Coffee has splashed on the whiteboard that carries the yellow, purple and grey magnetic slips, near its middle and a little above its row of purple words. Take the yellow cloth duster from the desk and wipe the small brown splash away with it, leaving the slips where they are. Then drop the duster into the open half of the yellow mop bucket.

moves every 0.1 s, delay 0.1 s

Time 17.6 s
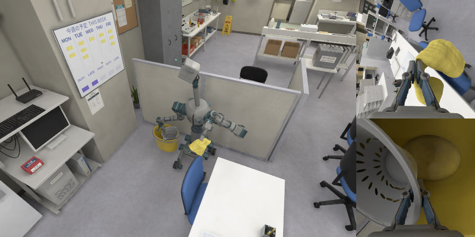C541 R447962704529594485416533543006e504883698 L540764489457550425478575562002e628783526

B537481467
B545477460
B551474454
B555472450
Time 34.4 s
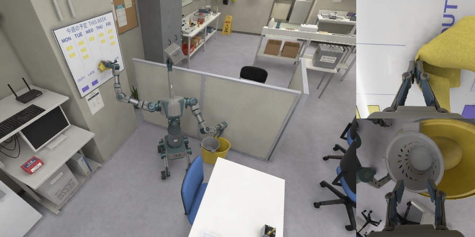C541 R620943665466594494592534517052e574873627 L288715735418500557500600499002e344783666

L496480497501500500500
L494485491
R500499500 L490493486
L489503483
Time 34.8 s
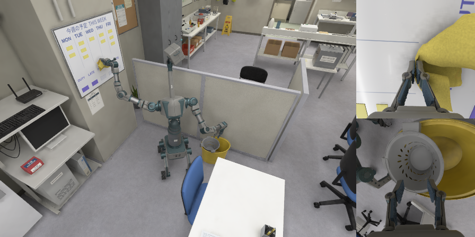C541 R620944665466594494592534517052e574873627 L287709732418500557500600500002e346779667

L491512485
L495518496
L502519506
L513515506
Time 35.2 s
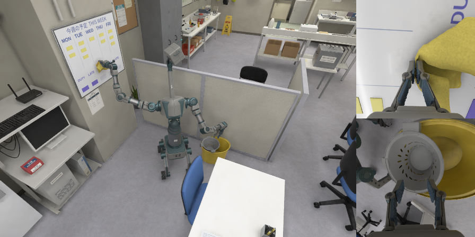C541 R620944665466594494592534517052e574873627 L286715730418500557500600501002e343785663

L523509499
L535501487e498504487
L542497480e498503488
L538496482499500500500e499502496
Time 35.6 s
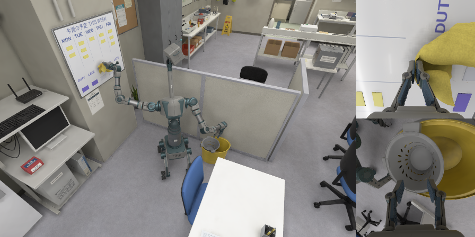C541 R620943665466594494592534517052e574873627 L299717727418499557500600501002e342788659

L528497488e500500501
L515499494e500501503
hold
hold
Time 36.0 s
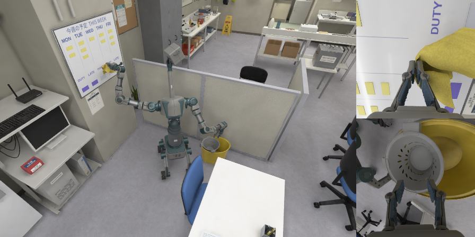C541 R620943665466594494592534517052e574873627 L306717723418500557500600500002e342788659

hold
hold
hold
hold
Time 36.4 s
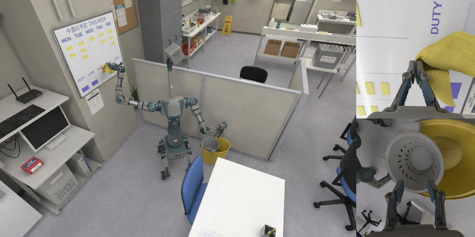C541 R620943665466594494592534517052e574873627 L306717724418500557500600500002e342788659

hold
L501498499
hold
hold
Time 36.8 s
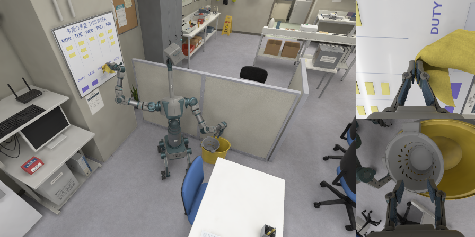C541 R620943665466594494592534517052e574873627 L306717724418500557500600500002e342788659

hold
hold
hold
hold
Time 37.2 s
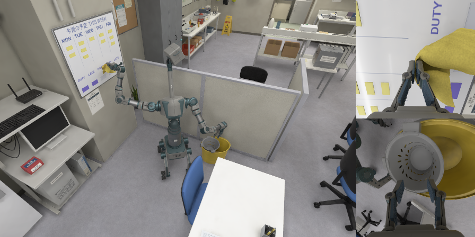C541 R620943665466594494592534517052e574873627 L306717724418500557500600500002e342788659

hold
hold
hold
hold
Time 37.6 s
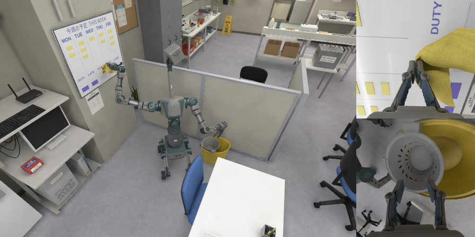C541 R620943665466594494592534517052e574873627 L306717724418500557500600500002e342788659

hold
hold
hold
hold
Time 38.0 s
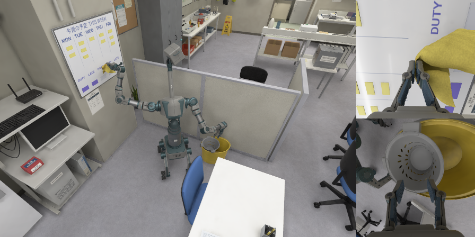C541 R620943665466594494592534517052e574873627 L306717724418500557500600500002e342788659

hold
hold
hold
hold
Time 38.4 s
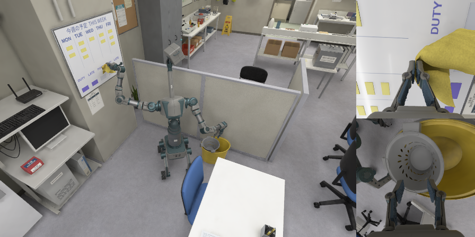C541 R620943665466594494592534517052e574873627 L306717724418500557500600500002e342788659

R495499504501500499500 L508508501500500498500
R489499510502501498500 L516520504500500496500
R481500517504502497500 L523532506500499494500
R475500522505502496500 L528539508500499493500
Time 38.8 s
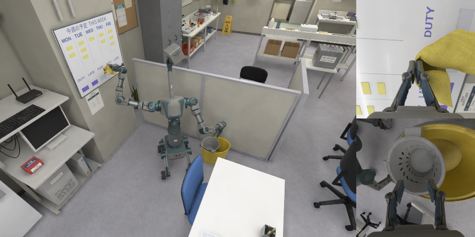C541 R615943669469595497594531517052e569874626 L312725725417504556505600501002e341792657

R472500525506502496500e471511499 L531543509500499492500
R471500526506503495500e469512501 L531545509499499491500
R470500526506503495500e469510501 L530545509499499491500
R469500526506503496500e470509501 L529546509499499491500
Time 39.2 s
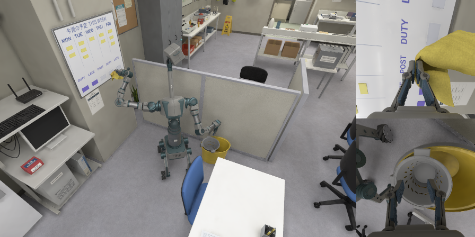C541 R603943680477597506596522515052e556878625 L325745730417513555516599501002e340796655

R469500526507503496500e470508502 L527547510499500491500
R469501526506502496500e470508503 L525548511500500491500
R470500527506502495500e470507505 L523548510500499491500
R471500526506503495500e475502501 L522549510499499491500
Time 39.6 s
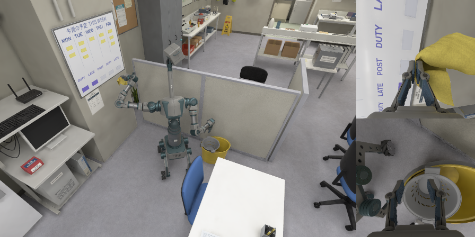C541 R589943692484598515598514513052e543882627 L336766734419522554527596502002e339800654

R470500526506503495500e485496494 L520549511499499491500
R470500525506502496500e492493490 L519549511500499491500
R472500523506502496500e497493491 L518550511500499491500
R476499521505502496500e501494492 L518550511500499491500
